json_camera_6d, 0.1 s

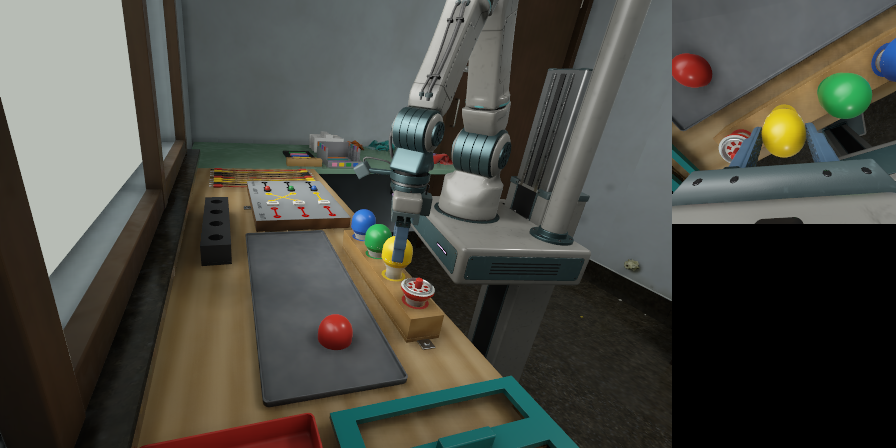R 120 46 685, -8 92 39, 16 -38 91, 56. Camera 408, 8 -92 -39
{"arm": {"position": [0.120, 0.046, 0.685], "rotation": [-0.985, -0.134, 0.113, 0.155, -0.375, 0.914], "gripper": 0.056}}

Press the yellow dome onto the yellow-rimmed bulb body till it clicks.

{"arm": {"position": [0.120, 0.049, 0.686], "rotation": [-0.985, -0.134, 0.112, 0.155, -0.374, 0.914], "gripper": 0.055}}
